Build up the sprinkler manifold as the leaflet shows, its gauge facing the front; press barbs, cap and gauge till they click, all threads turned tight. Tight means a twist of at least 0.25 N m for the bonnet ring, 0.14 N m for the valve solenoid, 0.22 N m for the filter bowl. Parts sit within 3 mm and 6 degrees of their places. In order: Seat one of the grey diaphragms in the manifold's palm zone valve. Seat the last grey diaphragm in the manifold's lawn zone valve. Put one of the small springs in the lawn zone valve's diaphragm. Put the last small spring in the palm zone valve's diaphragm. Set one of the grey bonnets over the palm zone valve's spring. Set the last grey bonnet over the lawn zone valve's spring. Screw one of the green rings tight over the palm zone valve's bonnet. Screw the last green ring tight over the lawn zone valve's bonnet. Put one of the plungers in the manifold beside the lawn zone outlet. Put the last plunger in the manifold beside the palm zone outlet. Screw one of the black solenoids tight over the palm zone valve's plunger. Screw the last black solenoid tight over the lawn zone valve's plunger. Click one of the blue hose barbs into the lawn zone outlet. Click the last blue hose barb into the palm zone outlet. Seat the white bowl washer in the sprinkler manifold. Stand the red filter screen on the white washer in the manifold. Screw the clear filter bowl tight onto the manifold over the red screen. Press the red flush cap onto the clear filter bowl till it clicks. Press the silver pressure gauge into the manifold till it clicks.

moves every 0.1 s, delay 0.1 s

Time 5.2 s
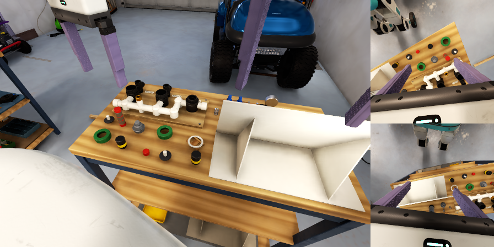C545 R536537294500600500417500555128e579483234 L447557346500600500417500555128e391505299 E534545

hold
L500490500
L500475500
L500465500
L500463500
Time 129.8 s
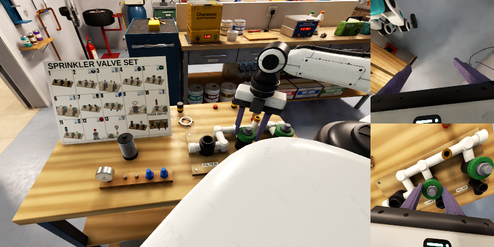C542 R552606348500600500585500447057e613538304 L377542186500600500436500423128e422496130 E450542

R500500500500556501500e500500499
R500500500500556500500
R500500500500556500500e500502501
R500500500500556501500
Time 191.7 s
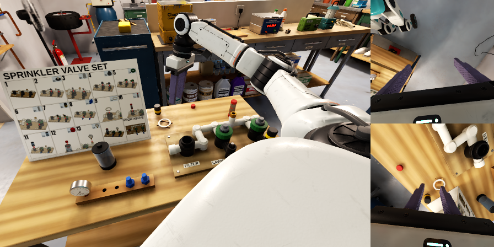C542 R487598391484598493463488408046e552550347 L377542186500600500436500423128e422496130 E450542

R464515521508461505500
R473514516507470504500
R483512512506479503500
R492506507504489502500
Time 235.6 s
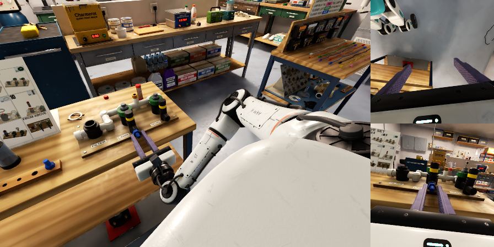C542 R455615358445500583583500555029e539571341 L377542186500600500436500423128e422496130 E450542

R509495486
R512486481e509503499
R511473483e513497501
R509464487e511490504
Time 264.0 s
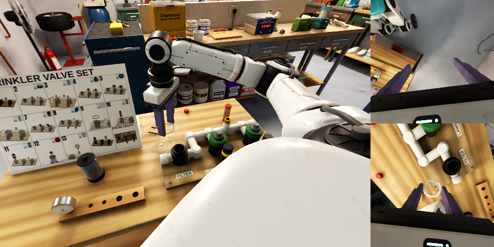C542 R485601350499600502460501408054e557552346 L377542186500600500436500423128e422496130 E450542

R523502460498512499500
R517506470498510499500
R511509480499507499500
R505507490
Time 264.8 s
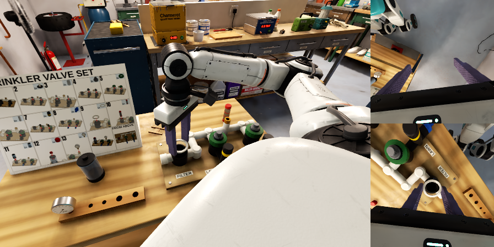C542 R495603334500600500444500417054e568550343 L377542186500600500436500423128e422496130 E450542

R499506501
R499510501501500501500
R499512501
R500512500
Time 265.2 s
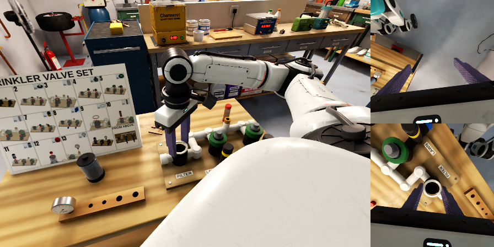C542 R495606334500600500444500417054e569551343 L377542186500600500436500423128e422496130 E450542

R500508500
hold
hold
R500500500500500500512
hold
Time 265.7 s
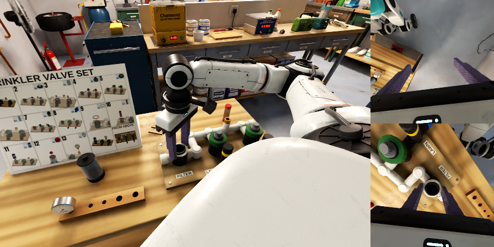C542 R495609334499600500444500417054e569552342 L377542186500600500436500423128e422496130 E450542

hold
hold
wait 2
R500499500
R500491500
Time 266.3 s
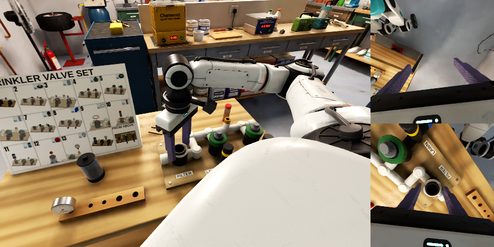C542 R495609334499600500444500417066e569552342 L377542186500600500436500423128e422496130 E450542

R501483501
R506481506
R513482514
R522483524
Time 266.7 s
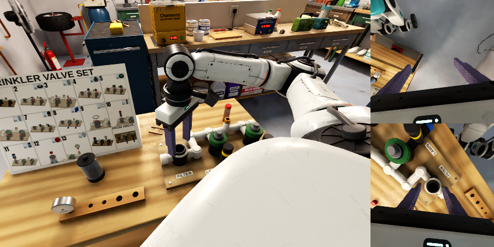C542 R496603335499600500444500417066e570550342 L377542186500600500436500423128e422496130 E450542

R529484532
R533487536
R534490537
R534493537
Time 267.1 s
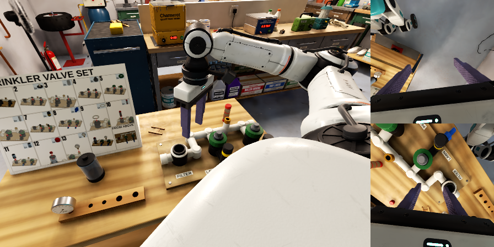C542 R508596348499600500444499417066e581543338 L377542186500600500436500423128e422496130 E450542

R534495538
R535496539
R535498538
R534501538
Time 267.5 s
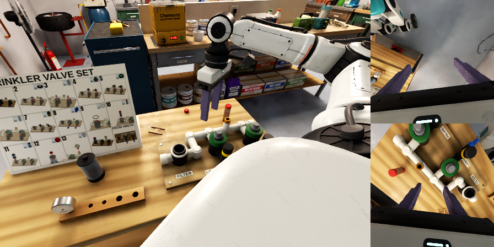C542 R523593365499600500444499417066e590538332 L377542186500600500436501423128e422496130 E450542

R534503538
R531505535
R528507531
R520509523
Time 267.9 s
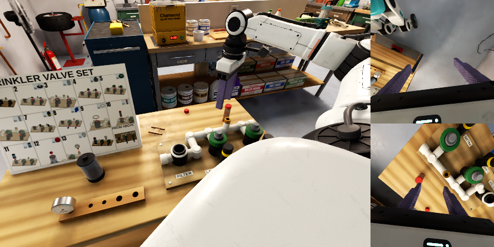C542 R538594382499600500444499417066e592536330 L377542186500600500436501423128e422496130 E450542

R513509515
R506506507
R501502502
hold
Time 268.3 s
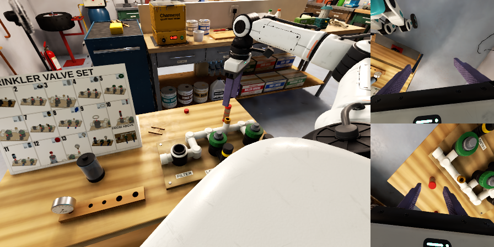C542 R544598389499600500444499417066e591536331 L377542186500600500436500423128e422496130 E450542

hold
R500500500
hold
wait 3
R501507499500500500478
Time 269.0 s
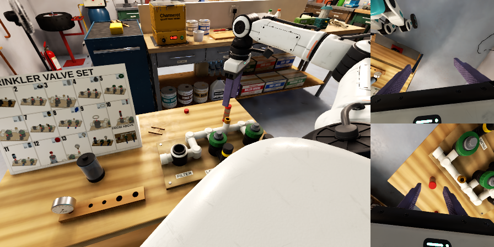C542 R544598389499600500444500417066e592536331 L377542186500600500436500423128e422496130 E450542

R501515498
R501520499
R501521500
R500518500
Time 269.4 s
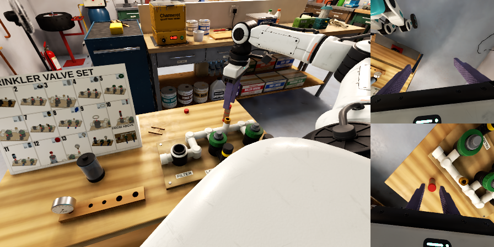C542 R544603389499600500444500417044e592536330 L377542186500600500436500423128e422496130 E450542

R500515500
R500509500
hold
hold
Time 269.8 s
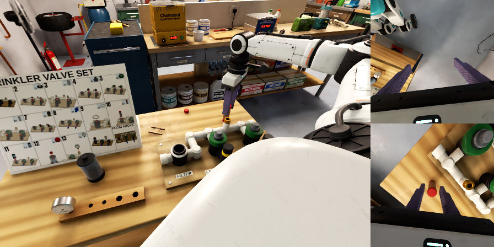C542 R544610389499600500444500417044e592536330 L377542186500600500436500423128e422496130 E450542

hold
R500500500500500500460
R500500500500500500460
R500500500500500500460
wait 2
R500500500500500500475
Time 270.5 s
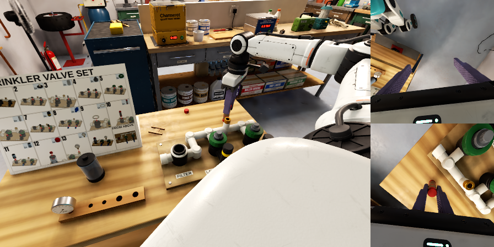C542 R544610389499600500444500417024e592536330 L377542186500600500436500423128e422496130 E450542

hold
hold
R499495500
R497487499
R492480494
